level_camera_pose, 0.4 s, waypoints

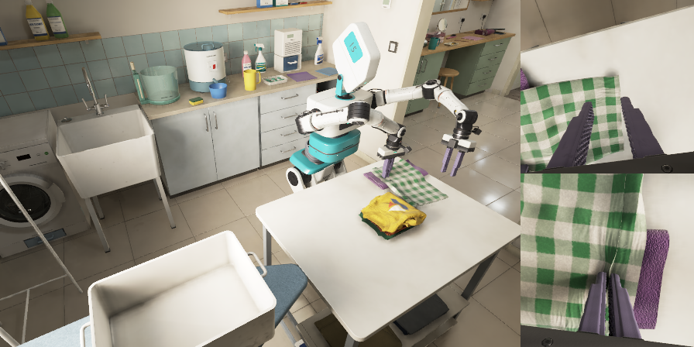R 628 923 1282, 1 100 0, -95 0 -30, 5. L 861 828 1166, -9 97 -20, 39 -15 -91, 38. Base. Camera 952, -1 57 82, 100 3 0
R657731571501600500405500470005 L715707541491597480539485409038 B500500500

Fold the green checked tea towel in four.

R657731571500600500405500469000
